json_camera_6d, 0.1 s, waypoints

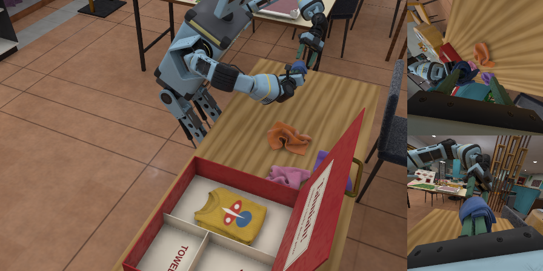R 440 -310 1811, 45 -60 66, 82 -2 -58, 4. L 489 -365 1868, -38 92 -8, 84 38 39, 69. Base. Camera 2056, 0 -74 -67
{"right": {"position": [0.440, -0.310, 1.811], "rotation": [-0.360, -0.798, -0.483, 0.816, -0.018, -0.578], "gripper": 0.004}, "left": {"position": [0.489, -0.365, 1.868], "rotation": [-0.390, -0.080, 0.918, 0.837, 0.384, 0.389], "gripper": 0.069}, "base": [0.000, 0.000, 0.000]}

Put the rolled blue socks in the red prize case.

{"right": {"position": [0.440, -0.311, 1.810], "rotation": [-0.359, -0.798, -0.485, 0.816, -0.016, -0.578], "gripper": 0.000}, "left": {"position": [0.482, -0.361, 1.869], "rotation": [-0.131, -0.156, 0.979, 0.932, 0.316, 0.175], "gripper": 0.077}, "base": [0.000, 0.000, 0.000]}
